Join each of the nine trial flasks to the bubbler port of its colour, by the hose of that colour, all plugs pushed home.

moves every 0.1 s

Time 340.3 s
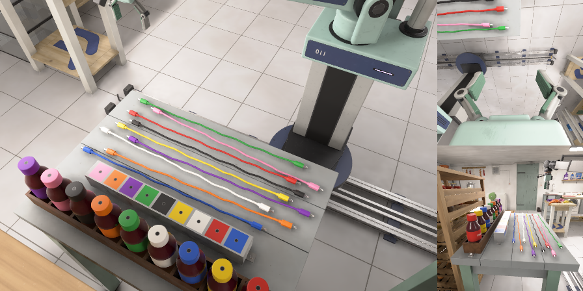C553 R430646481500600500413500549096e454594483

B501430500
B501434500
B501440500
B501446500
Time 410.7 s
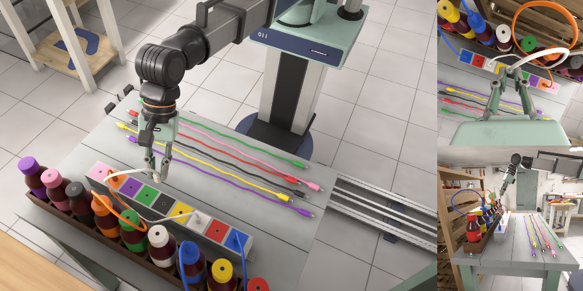C553 R466649344489588453401494512015e486603393

R503509434485507495500
R500516441490505497500
R498520455
R497519468497501500500
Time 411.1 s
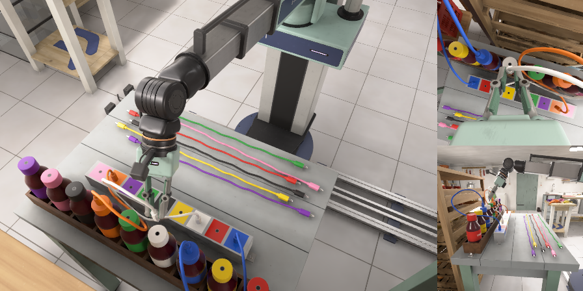C553 R467653326489582444402500518015e485609380

R498512483
R498507493499500500500
hold
hold
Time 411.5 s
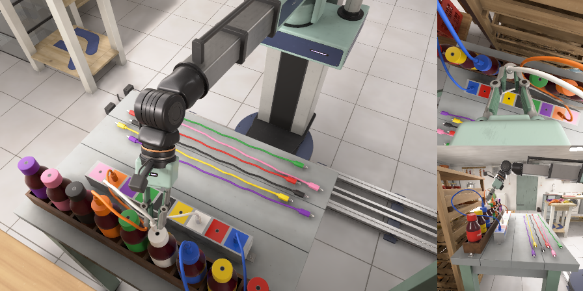C553 R466656323489582443402500518015e485612376

R500500500
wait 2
R500502500
R500506499501500501500
R500511499
R500516499
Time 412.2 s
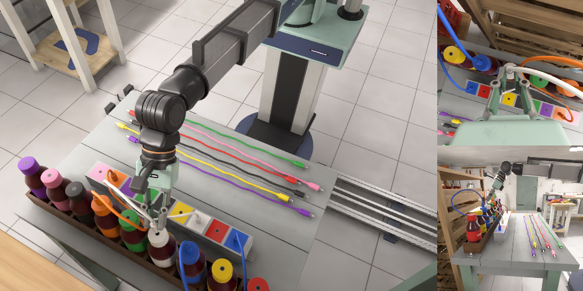C553 R466657323489582444402499518015e485613376

R500520500
R500522501
R500523500
R500521500501500500500
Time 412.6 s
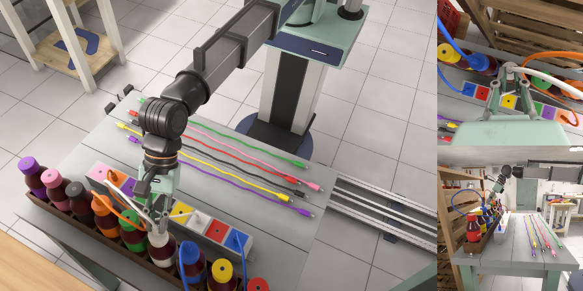C553 R466662323488581442402498518015e485618377

R500517499
R500513499
hold
hold
R499514499
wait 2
R500510499
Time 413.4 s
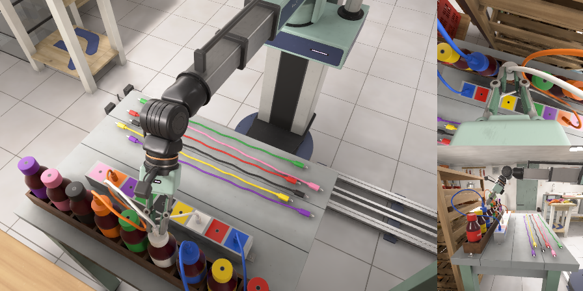C553 R466662323488580442402498518015e485619377

R500505499
R500502499
R500499500
R500498500
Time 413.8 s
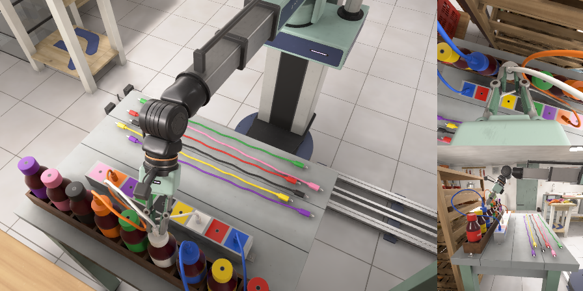C553 R466662323488582443402499519015e485618376

hold
hold
R500498500500500500512
hold
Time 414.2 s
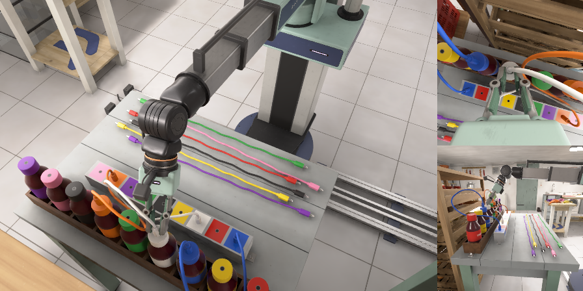C553 R466662322488582444402499518022e485617376

hold
hold
R500500501
R501497507
R503493516501500501500
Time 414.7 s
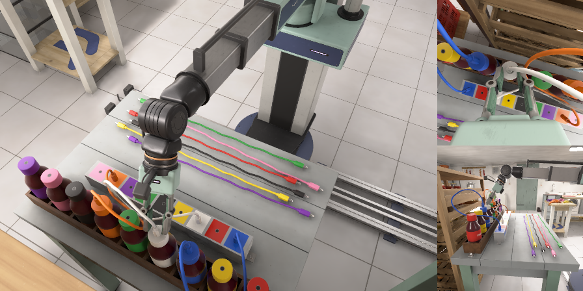C553 R466662323488582444402499518027e485617376

R506487531505497502500
R508482546509494504500
R509482560517490507500
R508485570524486510500
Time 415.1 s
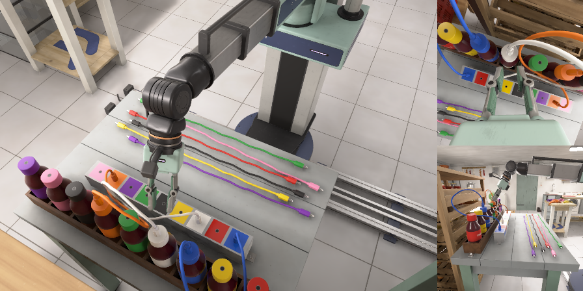C553 R469657336488586450401493513027e488611385

R506489575529483512500
R504493578531482513497
R499498579532481513500
R493504578532481514500
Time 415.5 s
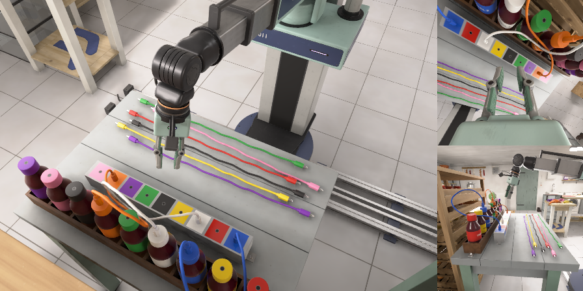C553 R470654361482596477403479489027e493604395

R482512575532481514500
R473520570532482514500
R464528563532482513500
R458533556532482513500
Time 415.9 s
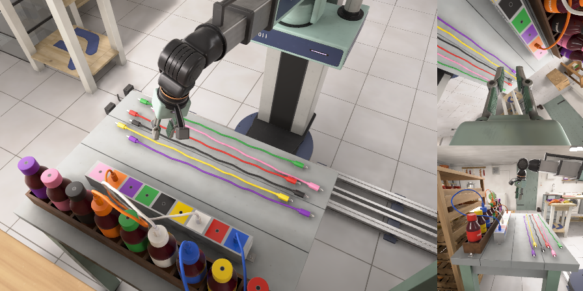C553 R463659384469595506412474461024e494609402

R453536552532481513500
R451537550532481514500
R450538548532481514500
R450538548532481514500
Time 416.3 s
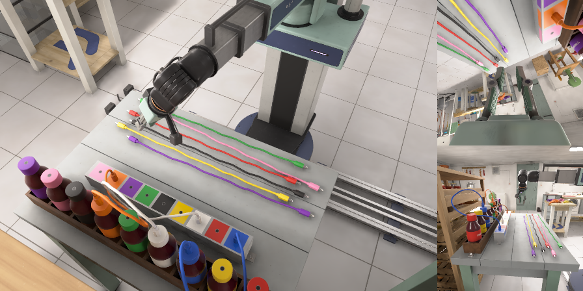C553 R448671401452582530427480435024e489625405

R451540546531481514500
R455542543529482513500
R467548531523486510500
R480552518516491507500
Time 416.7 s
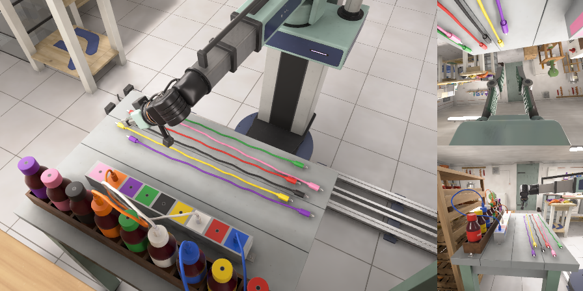C553 R433684416434562542443496418024e485646411

R491548507509495504500
R497538502
R499523501501499500500
R500511500
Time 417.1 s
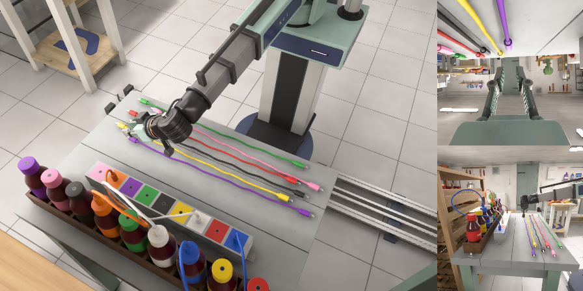C553 R431698417430556544447500415024e485660411

hold
hold
hold
R501507500
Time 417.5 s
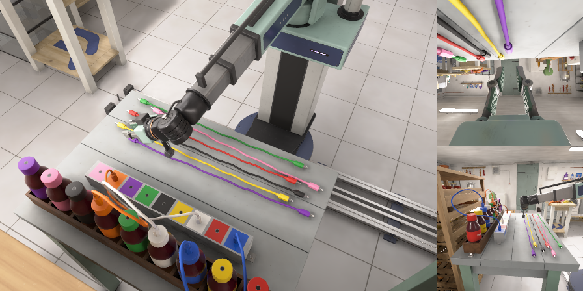C553 R431699417431557544447500415024e485660411

R501515500
R501521500
R500523500499499500500
R500522500
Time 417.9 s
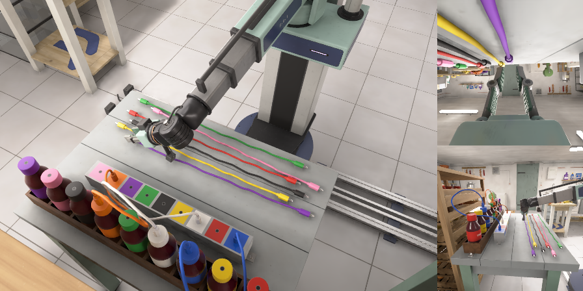C553 R431705417430557544447500415024e485665411

R500519500
R501513500
hold
hold
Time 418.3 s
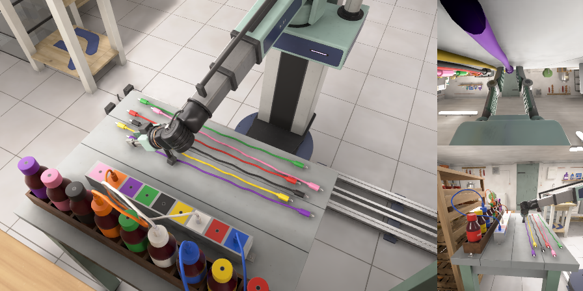C553 R431709417430557543447500415024e485669412

R500500500500500499476
hold
hold
hold
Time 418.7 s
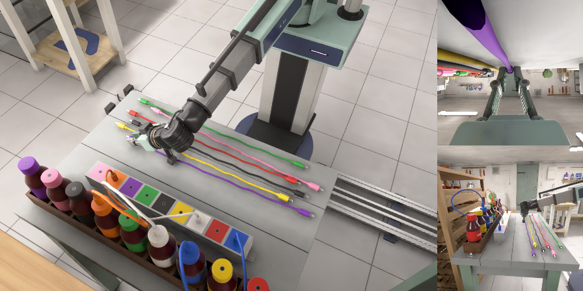C553 R431709417431558543447500415015e485669412

hold
hold
R500492500
R500484499499501500500
R500475498495503498500
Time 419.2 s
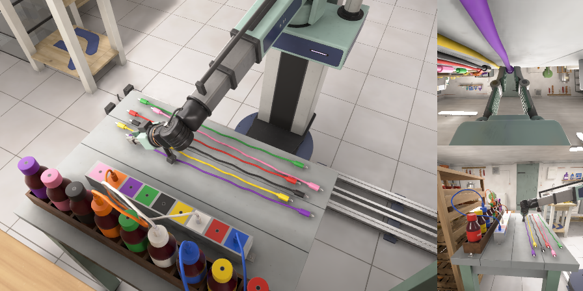C553 R431706417431558543447500415015e485667412

R501470496490506496500
R501468493483510493500
R502468489477514490500
R502471483472517488500
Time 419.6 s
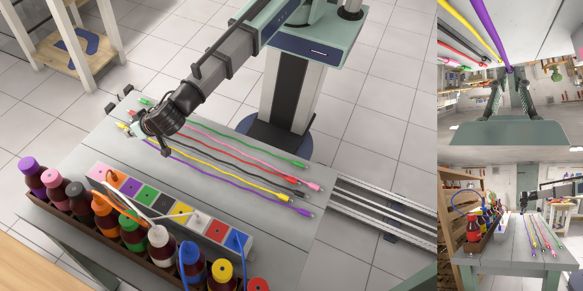C553 R432696415441571538437488423015e482654412

R503473478470518486500
R503477474469519486500
R503480471469519486500
R503482469469519486500
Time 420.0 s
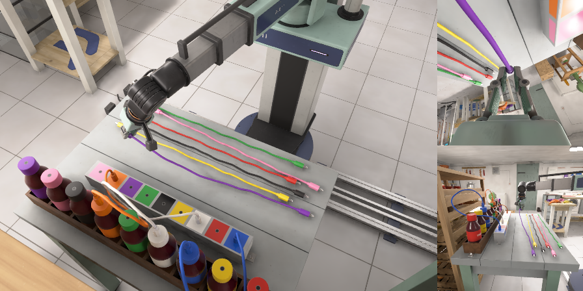C553 R433688406460589520420476445015e473638413

R503483468469519486500
R504483467469518486500
R504483467469518486500
R504483466469518486500
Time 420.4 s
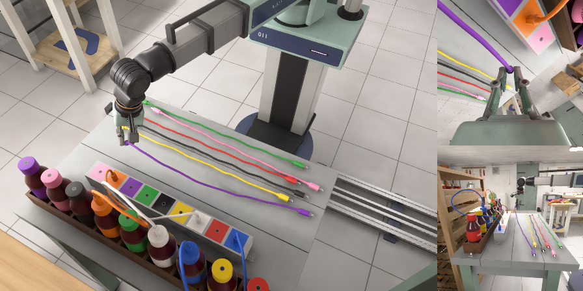C553 R434683395476597494407476472015e466629416

R504485466470519486500
R507488465469519486500
R510492465469519486500
R513498466470518487500
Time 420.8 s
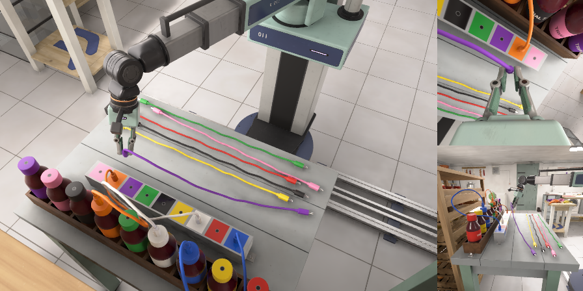C553 R436679384487592464401486501015e462626420

R513504467472517488500
R510512469478513491500
R505517471484509493500
R501519475491505496500
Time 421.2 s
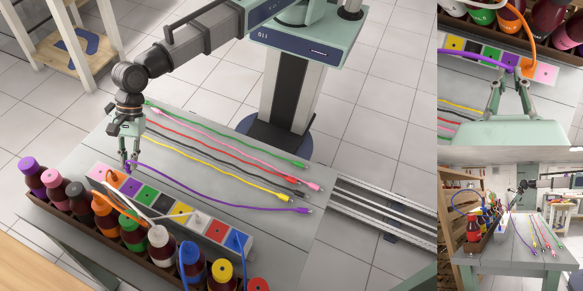C553 R439683374489582444401499517015e464634423

R499517479
R498512486
R499506493
hold
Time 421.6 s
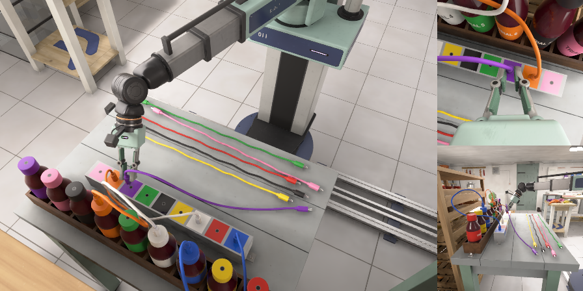C553 R439686369489581443402500518015e463638419

hold
hold
hold
R500501501
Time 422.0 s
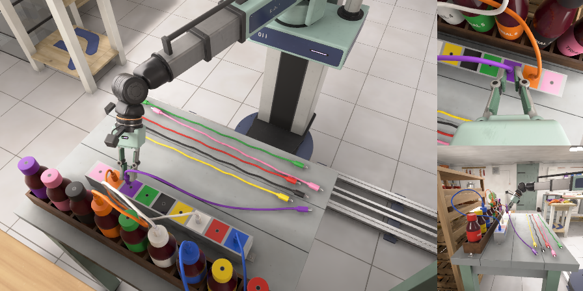C553 R439686369489581443402500518015e463638419

R500505501
R500510501
R500516500
R499520500
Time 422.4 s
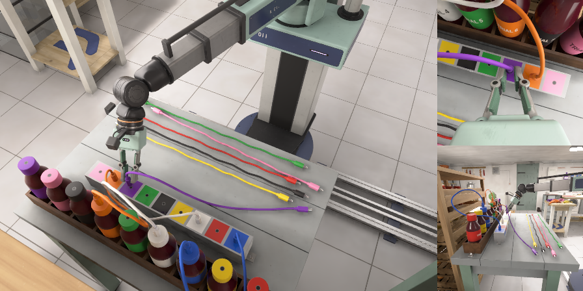C553 R439690369489581443402500518015e463641419

R499521500
R500520500
R500519499
hold
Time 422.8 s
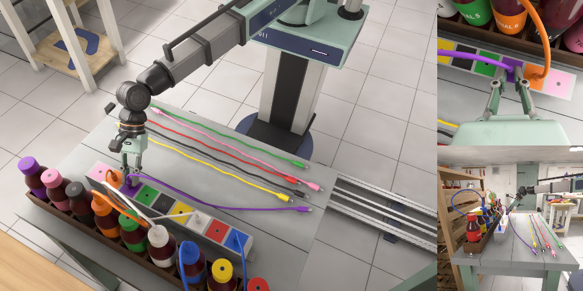C553 R439693369489580441402500519015e463645420

R500513499
hold
hold
hold
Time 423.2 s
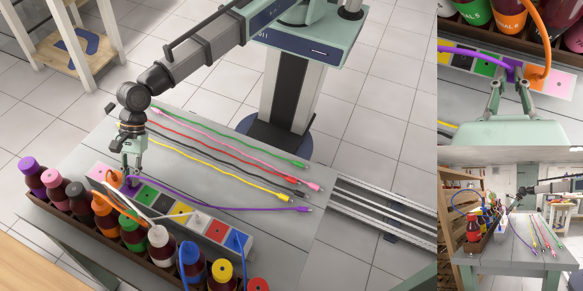C553 R439693369489580441402500519015e463646420

hold
R500508499
R500504499
R500501499
R500499500
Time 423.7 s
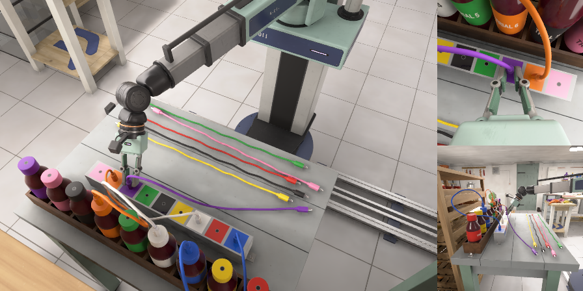C553 R439693369489581442402500518015e463645419

R500498500502500500500
hold
hold
hold
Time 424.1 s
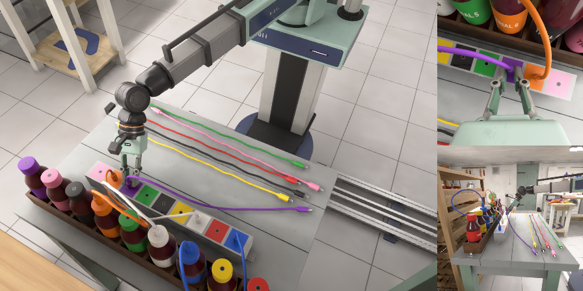C553 R439693369489582443402500518015e463644419

R500500500
hold
hold
hold
R500500500500500500512
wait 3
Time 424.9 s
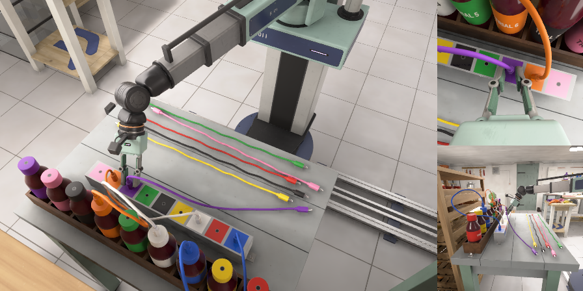C553 R439693369489582443402500518027e463644418

R500500501
R501497506
R503492514
R507484526502502498500
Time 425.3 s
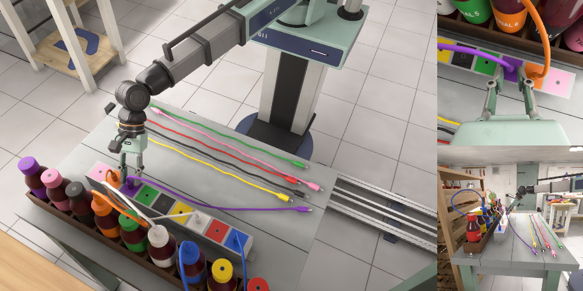C553 R439692370489582443402500518027e463643420

R513476537504504495500
R527466535509509488500
R542456526513514482500
R555452511517518478500
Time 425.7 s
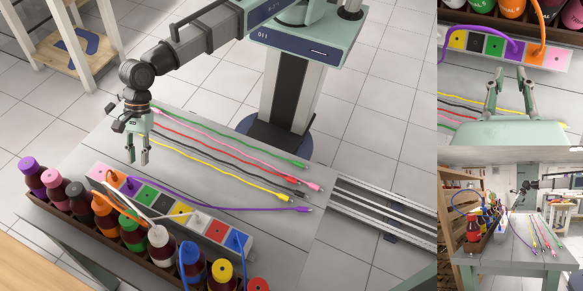C553 R446683381494587450404508527027e468633426

R563452500519521476500
R569461492519522475500
R575473486520522474500
R579488482520521474500
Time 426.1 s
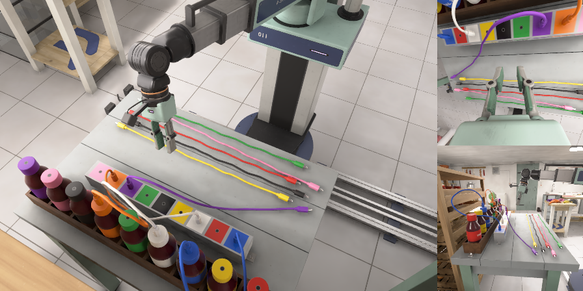C553 R467669380509595469418524552027e479617417

R581501479520521473500
R581511478520521473500
R580516477519522473500
R580518477520522474500
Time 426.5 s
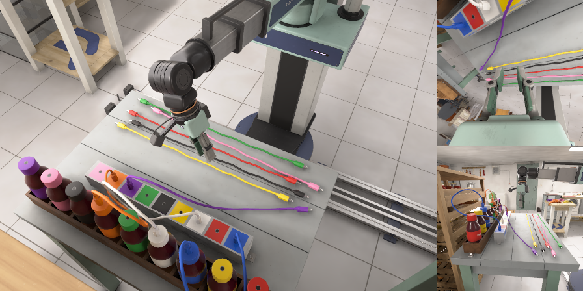C553 R493670374531594485442531575027e490619403

R580518476520522474500
R580519476520521473500
R580518475519522473500
R580518476519522473500
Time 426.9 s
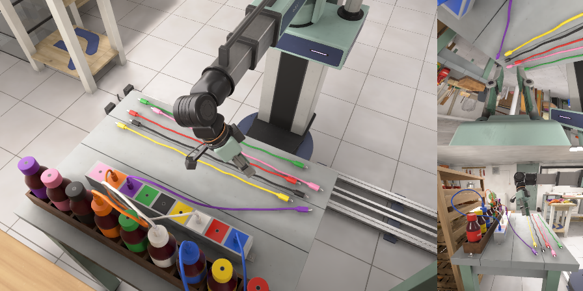C553 R519676366555583494471525592027e500629391

R580518476519522474500
R579519476519521475500
R577522476518519476500
R560532481514515481500
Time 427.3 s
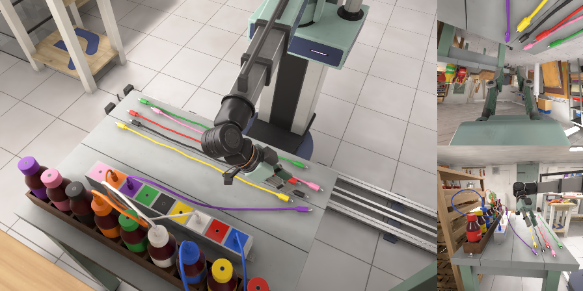C553 R545682358575566495499509600027e512642384

R538544488509511487500
R517546494505506493500
R506539497502503496500
R502525498
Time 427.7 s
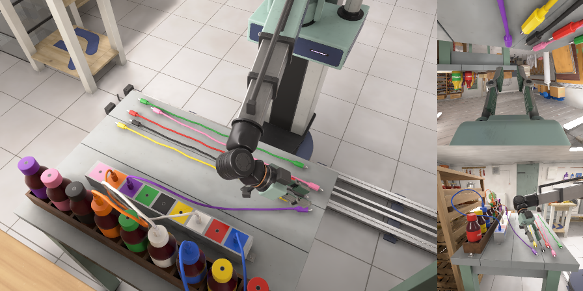C553 R554696355581558493509500600027e517658382

hold
hold
hold
hold
